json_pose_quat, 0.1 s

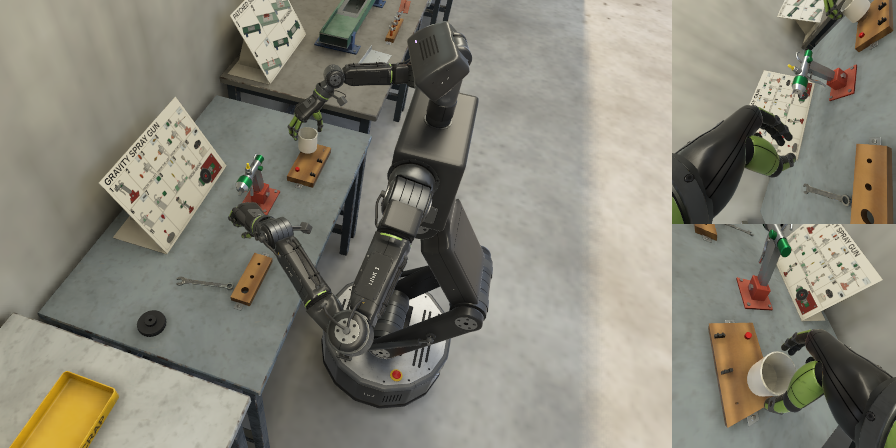R 458 -311 876, -1 0 -100, 72 69 -1, 81, tips 15 -1 124, 24 95 125, 6 95 125, -10 40 66, -22 39 59. L 454 240 971, 46 -1 -89, -56 77 -30, 18, tips 15 -30 124, 24 -64 125, 6 -63 125, -10 -40 66, -21 -39 60. Base. Camera 19 1005 2042, 14 -62 -77, -95 -29 6
{"right": {"position": [0.458, -0.311, 0.876], "rotation": [0.004, -0.392, -0.920, 0.002], "gripper": 0.081, "thumb": [0.015, -0.001, 0.124], "index": [0.024, 0.095, 0.125], "middle": [0.006, 0.095, 0.125], "ring": [-0.010, 0.040, 0.066], "little": [-0.022, 0.039, 0.059]}, "left": {"position": [0.454, 0.240, 0.971], "rotation": [0.222, -0.329, 0.914, -0.083], "gripper": 0.018, "thumb": [0.015, -0.030, 0.124], "index": [0.024, -0.064, 0.125], "middle": [0.006, -0.063, 0.125], "ring": [-0.010, -0.040, 0.066], "little": [-0.021, -0.039, 0.060]}, "base": [0.000, 0.000, 0.000]}

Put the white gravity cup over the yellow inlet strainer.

{"right": {"position": [0.457, -0.311, 0.870], "rotation": [0.004, -0.392, -0.920, 0.003], "ring": [-0.010, 0.040, 0.065], "little": [-0.021, 0.039, 0.059]}, "left": {"ring": [-0.010, -0.040, 0.065]}}
